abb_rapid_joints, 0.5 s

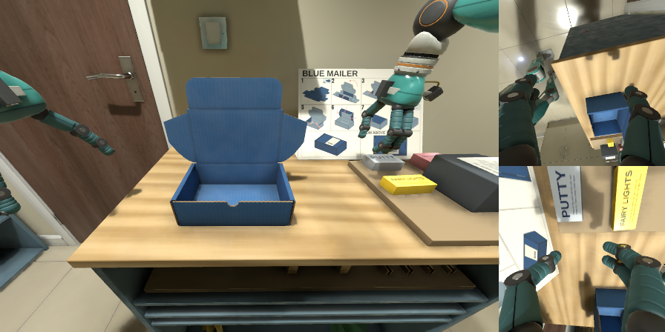R joints 74 55 -59 65 84 -82 -157, 591 -310 115, 7 8 -99, -100 -2 -8, 62, tips 0 -40 146, 12 39 147, -12 39 147. L joints 51 77 -43 106 95 -79 -158, 428 307 126, 1 -26 -97, 97 -24 8, 126, tips 0 75 145, 12 -74 147, -12 -74 147. Torso joints 479. Base. Head 0 31. Camera 197 3 276, 85 0 -52, 0 -100 0
T_ROB_R: MoveAbsJ [74.3,55.0,-59.4,65.0,84.4,-82.2,-157.3], vmax, fine, tool0;
T_ROB_R: g_MoveTo 61.7;
T_ROB_R: Set_thumb [0.0,-40.0,145.7];
T_ROB_R: Set_index [11.5,38.9,146.6];
T_ROB_R: Set_middle [-11.5,38.6,146.5];
T_ROB_L: MoveAbsJ [51.2,77.3,-43.2,105.7,94.7,-78.9,-157.6], vmax, fine, tool0;
T_ROB_L: g_MoveTo 126.1;
T_ROB_L: Set_thumb [0.0,74.9,145.3];
T_ROB_L: Set_index [11.5,-73.9,147.1];
T_ROB_L: Set_middle [-11.5,-73.9,146.7];
Set_torso [479.3];
Set_base [0.0,0.0,0.0];
Set_head [-0.1,31.5];

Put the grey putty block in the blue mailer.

T_ROB_R: MoveAbsJ [74.3,55.2,-59.3,65.4,84.4,-82.3,-157.0], vmax, fine, tool0;
T_ROB_R: g_MoveTo 62.3;
T_ROB_R: Set_thumb [0.0,-40.4,145.7];
T_ROB_R: Set_index [11.5,39.3,146.7];
T_ROB_R: Set_middle [-11.5,38.8,146.6];
T_ROB_L: MoveAbsJ [51.0,77.5,-43.1,105.7,94.9,-78.7,-158.0], vmax, fine, tool0;
T_ROB_L: Set_thumb [0.0,75.0,145.2];
T_ROB_L: Set_index [11.5,-74.0,147.0];
T_ROB_L: Set_middle [-11.5,-74.2,146.6];
Set_base [28.6,-62.2,-0.2];
Set_head [0.0,31.4];
